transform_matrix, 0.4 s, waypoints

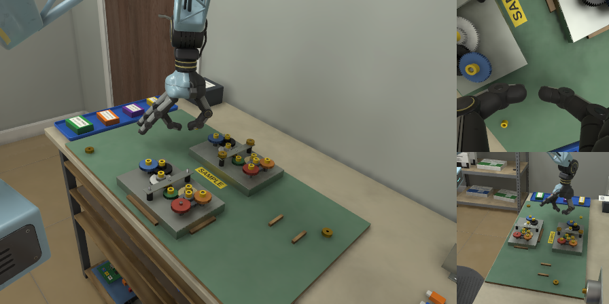R 743 163 89, -8 -8 -99, -77 64 1, 16, tips 0 -21 158, 30 123 158, 0 18 160, -30 124 157. Camera 47 -420 596, 72 44 -54, 57 -82 10
matrix: -0.637 -0.767 -0.079 0.743 -0.762 0.642 -0.083 0.163 0.114 0.008 -0.993 0.089; gripper: 0.016; thumb: 0.000 -0.021 0.158; index: 0.030 0.123 0.158; middle: 0.000 0.018 0.160; ring: -0.030 0.124 0.157

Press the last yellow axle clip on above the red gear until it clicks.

matrix: -0.736 -0.672 -0.081 0.871 -0.669 0.740 -0.070 0.221 0.107 0.003 -0.994 0.054; gripper: 0.015; index: 0.030 0.125 0.157; ring: -0.030 0.125 0.157
